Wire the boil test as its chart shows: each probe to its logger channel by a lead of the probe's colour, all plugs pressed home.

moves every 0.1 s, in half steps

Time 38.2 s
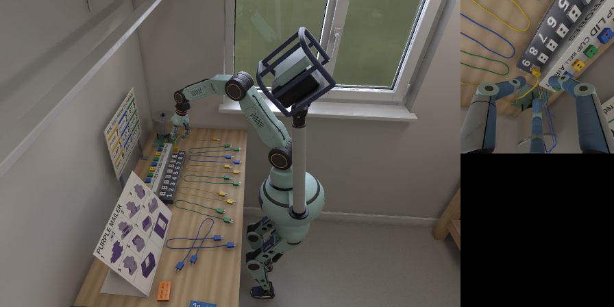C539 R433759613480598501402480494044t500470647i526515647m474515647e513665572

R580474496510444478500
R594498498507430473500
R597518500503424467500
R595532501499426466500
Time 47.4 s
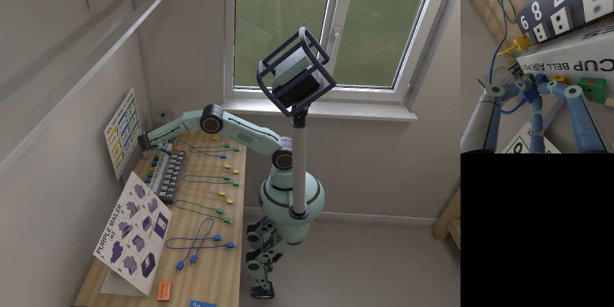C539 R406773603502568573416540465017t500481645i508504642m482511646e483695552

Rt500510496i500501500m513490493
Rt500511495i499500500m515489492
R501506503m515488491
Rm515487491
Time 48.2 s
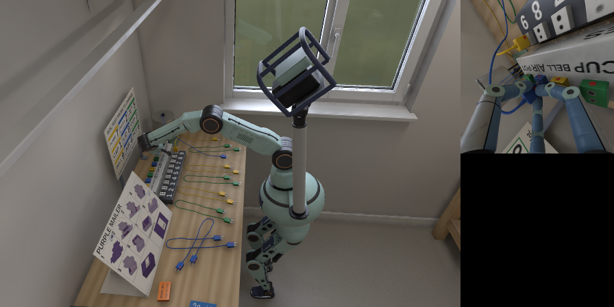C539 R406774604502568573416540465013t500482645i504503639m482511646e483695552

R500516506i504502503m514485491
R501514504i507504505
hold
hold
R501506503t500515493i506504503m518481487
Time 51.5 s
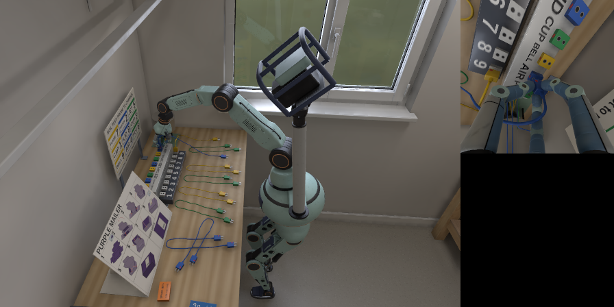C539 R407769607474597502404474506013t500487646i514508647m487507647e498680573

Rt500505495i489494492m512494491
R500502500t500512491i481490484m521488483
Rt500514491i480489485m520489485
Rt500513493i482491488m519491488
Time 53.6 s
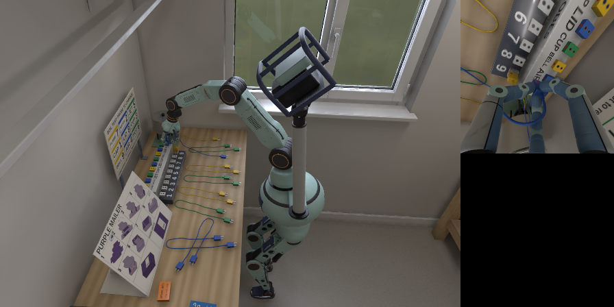C539 R420767606473596501404473506009t500488643i513506644m489505643e506670571

R556552496499502497500
R530556498
R511542499
R503522499
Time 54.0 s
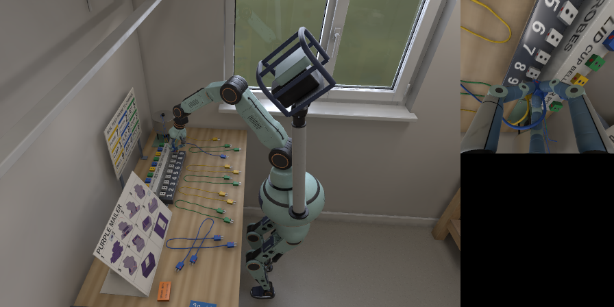C539 R426776606474597501404474507009t500488643i513506644m489505643e507669571

R501508498
hold
R500500500
Ri482493488m520492487
hold
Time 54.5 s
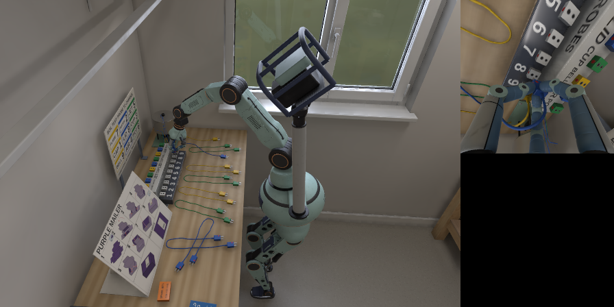C539 R426777606474597501404474507009t500488643i513506643m490505643e507669572

hold
R500502500
hold
hold
hold
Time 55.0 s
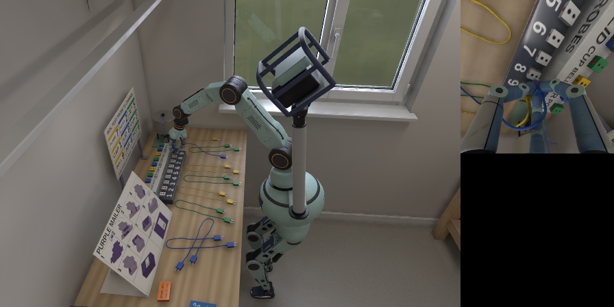C539 R426777606474597501404474507009t500488643i513506643m490506643e507670572

R502508501
R502514501501500503500
R502514501
R500508500
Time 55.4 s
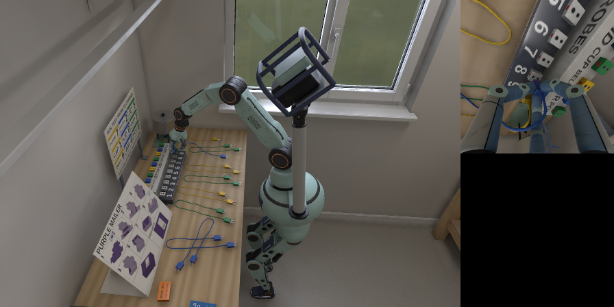C539 R427780606473596502404473507009t500488643i513506643m490506643e506670572

R500508500i481493489
R499508502
R500508500
R500508500
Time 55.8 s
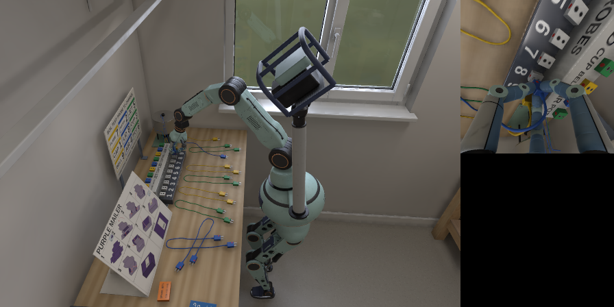C539 R427781606473596502404473507009t500488643i513507643m490506643e506671572

R500506500
hold
hold
R500510500t500512492i479492487m522491485
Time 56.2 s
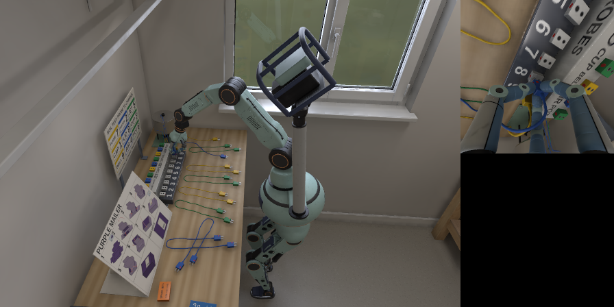C539 R427782606473596502404473507009t500489643i513507643m490506643e506671572

R500516500
R503522499
R503522499t500514492i478488485m522487484
R503526499
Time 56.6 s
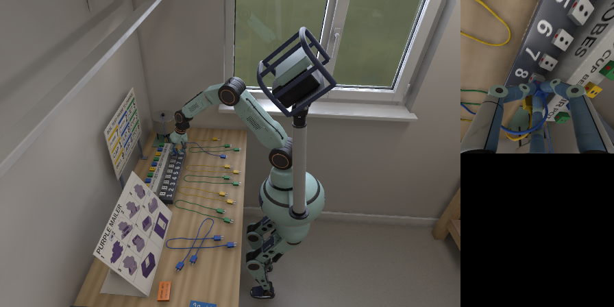C539 R427784606472596502404472507008t500489642i513507643m490506643e505672573

R502528501
R500522500
hold
hold
R500510500
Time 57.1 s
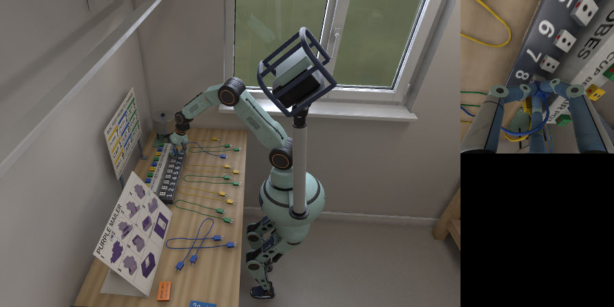C539 R427785606472596502404472507007t500491641i513506643m490506643e504672573

R500502500
R500498500
R500496500
hold
hold
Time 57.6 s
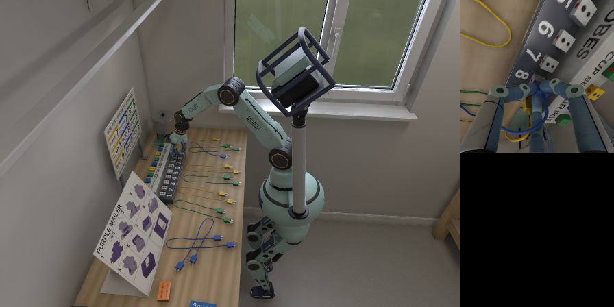C539 R427785606473596502404473507008t500490642i513506643m490505643e505672573

R502500501500500500500t500510495i482491489m519490488
R502504501t500508496i483492490m517491490
R502506501t500504499i488495494m511494494
Rt500494502i498501500m500501500
Rt500488504i506505503m492506503
Rt500487504i507505503m490506503
Ri507506503m490506503
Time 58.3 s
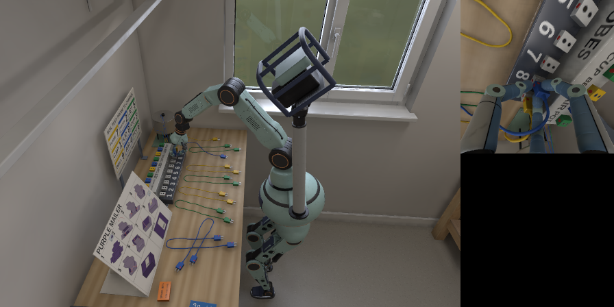C539 R427785606473596502404473507020t500480646i517509646m487509645e505672573

Rt500497501i504503501m489505503
Ri501501500m489505503
R499500504t500499500i501500500m488505503
R499492504m487505503
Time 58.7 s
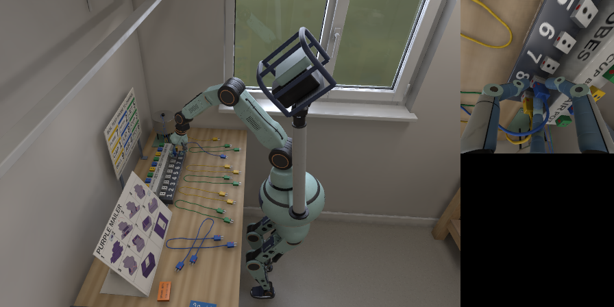C539 R427785605473596502404473507028t500477647i520512647m484512646e505672573

R501480503t500494500i505502500m483506502
R504456501t500493500i505503500m483506501
R507432498i505503500m487504500
R508408490501498498500m494502499
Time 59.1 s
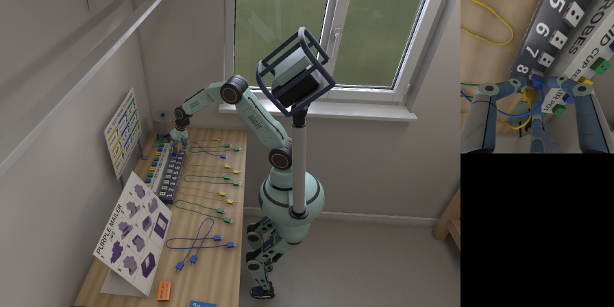C539 R428776606473596502404473507048t500470647i525514647m466518648e509668571

R514398484501492496500m505498499
R534414482503478492500m509497499
R556442484507460486500
R579474485510444478500m505498500
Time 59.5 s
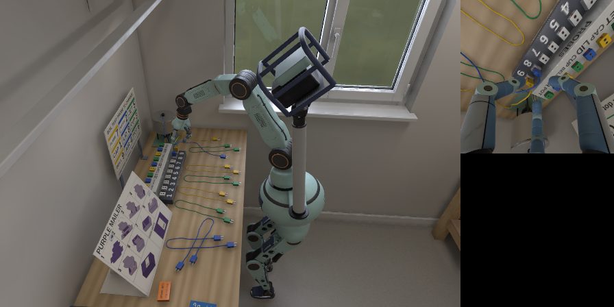C539 R434759602476597501403477495047t500470647i526515647m470517647e518659566

R594500484507430473500
R596520485504424470500m501499500
R596532486501424466500
R594540486495426465500
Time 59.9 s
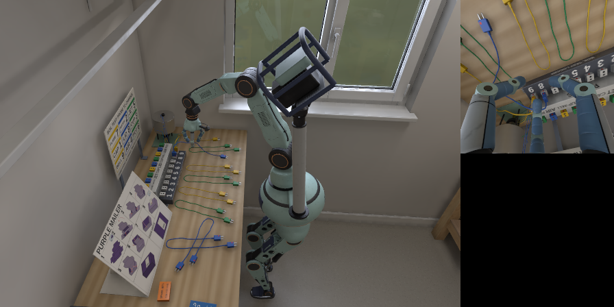C539 R456761599499600500419499441045t500470647i526515647m473515647e523656564

R592542485490426463500
R589542486485426463500
R589542486481428464500
R587542486474430464500
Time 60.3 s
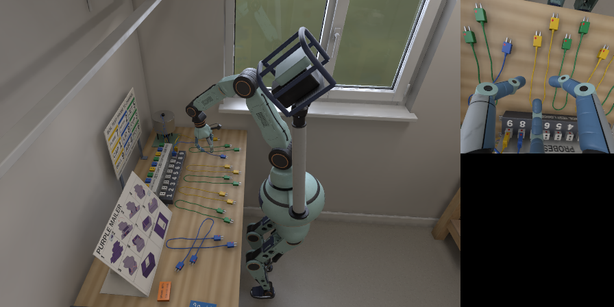C539 R477770596526597497463507407045t500470647i526515647m473515647e521657565

R587542488471432462500
R582544488466434463500
R581544486462438462500
R574546488463446466500
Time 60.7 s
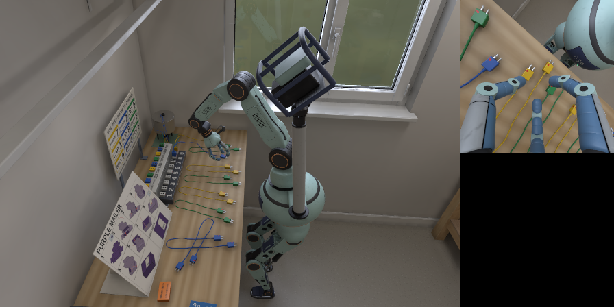C539 R496779593554584494511486402045t500470647i526515647m473515647e514663568

R567546489468456470500
R553538493477470480500
R536526493489484490500
R518512498495494496500
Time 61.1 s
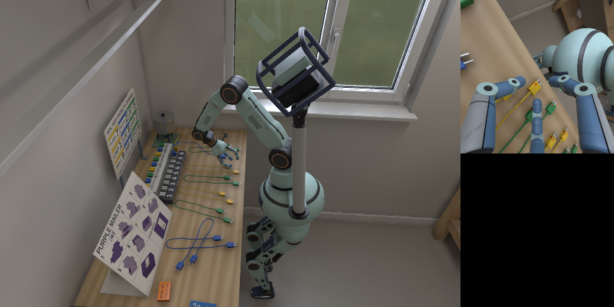C539 R507787592568574495530466411045t500470647i526515647m473515647e507669571

hold
R500500500
hold
R501500498
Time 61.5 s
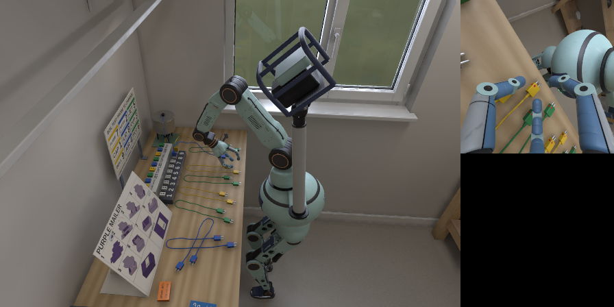C539 R508787591568573495531466411045t500470647i526515647m473515647e507669571

R507506492501500503500
R515514482500498506500
R522524474499498508500
R526532469499498510500
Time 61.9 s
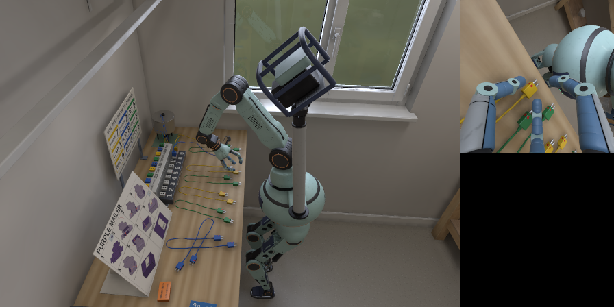C539 R512791587565576496533467412045t500470647i526515647m473515647e508668570

R519536475
R510532489499500504500
R505524498499500502500
R502516501t500505500i495497500m505497500
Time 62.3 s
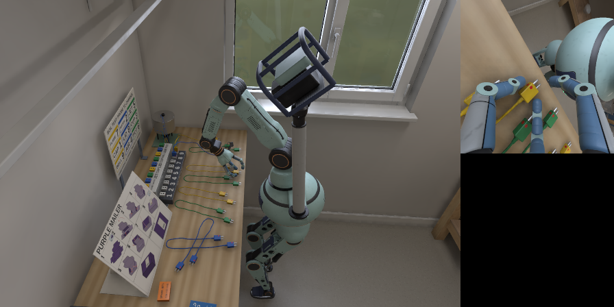C539 R514797585563578496534467412044t500470646i526515647m474515647e506670570

R498510499
R496508499i495497500
Ri497498499m503498499
Rt500505498i491495496m509495496
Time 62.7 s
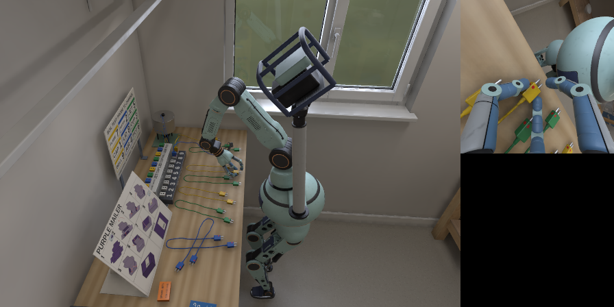C539 R513798585563578496534468412032t500477645i521512646m479512646e505671570

Rt500509497i485491493m515491493
Rt500511496i484491493m515491493
Rt500508498i492495497m509493496
Rt500502500i503502502m499495500
